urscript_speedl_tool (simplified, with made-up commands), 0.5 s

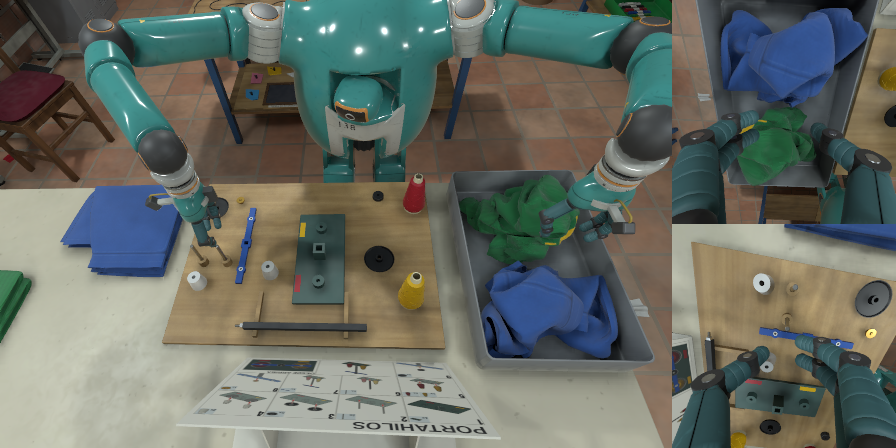R -309 642 427, 0 100 -2, -18 2 98, 28, tips 0 -25 145, 12 20 146, -12 20 146. L 392 585 364, 0 100 0, -100 0 3, 57, tips 0 38 145, 12 -35 147, -12 -35 147. Base. Camera 1622, -5 83 56, 100 6 0

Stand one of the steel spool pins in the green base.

right: speedl(in_tool([-0.001, 0.002, 0.047, 0.00, 0.00, -0.11]), a=5)
right: rq_move(206)
right: set_thumb([0.000, 0.004, 0.001])
right: set_index([0.000, 0.010, 0.002])
right: set_middle([0.000, 0.010, 0.002])
left: speedl(in_tool([0.000, 0.000, 0.000, 0.00, 0.00, 0.00]), a=5)
left: rq_move(137)
left: set_thumb([0.000, 0.000, 0.000])
left: set_index([0.000, 0.000, 0.000])
left: set_middle([0.000, 0.000, 0.000])
set_base([0.000, 0.000, 0.000])
